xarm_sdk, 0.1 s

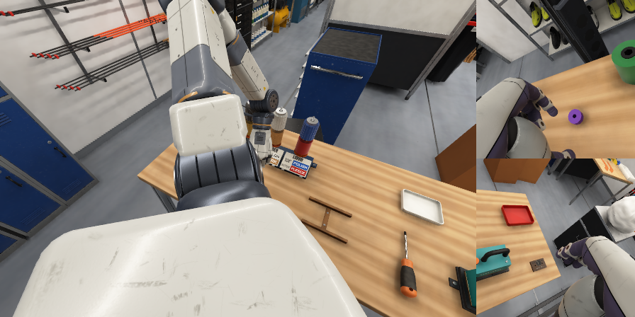R 610 -134 455, 0 0 -100, 100 0 0, 96, tips 15 -12 123, 21 106 124, 4 106 125, -13 107 122, -28 104 102. L 200 479 120, 0 0 -100, 31 95 0, 31, tips 15 -15 124, 15 -79 125, 7 -43 74, -10 -40 66, -22 -39 60. Base. Head 79 49. Camera 65 76 649, 13 64 -76, 98 -20 0
right.set_servo_cartesian([610.4, -134.4, 455.2, -180.0, 0.0, 90.0])
right.set_gripper_position(850)
right.move_thumb(14.9, -12.0, 123.1)
right.move_index(21.1, 105.6, 124.2)
right.move_middle(3.9, 106.3, 125.3)
right.move_ring(-12.5, 106.7, 121.6)
right.move_little(-28.1, 104.4, 102.2)
left.set_servo_cartesian([199.9, 478.9, 120.0, -179.9, -0.2, 162.1])
left.set_gripper_position(275)
left.move_thumb(15.1, -14.9, 124.4)
left.move_index(14.6, -78.6, 125.0)
left.move_middle(6.6, -43.2, 73.8)
left.move_ring(-9.6, -40.1, 65.7)
left.move_little(-21.7, -38.9, 59.7)
base.move(0.0, 0.0, 0.0)
head.move(78.7, 49.4)

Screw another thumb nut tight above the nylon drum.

left.set_servo_cartesian([199.1, 464.8, 109.0, -179.9, -0.2, 172.1])
left.move_thumb(14.9, -15.0, 124.4)
left.move_index(14.6, -78.5, 125.0)
left.move_middle(6.6, -43.2, 73.9)
left.move_ring(-9.6, -40.2, 65.7)
left.move_little(-21.6, -38.8, 59.7)
head.move(78.6, 49.4)
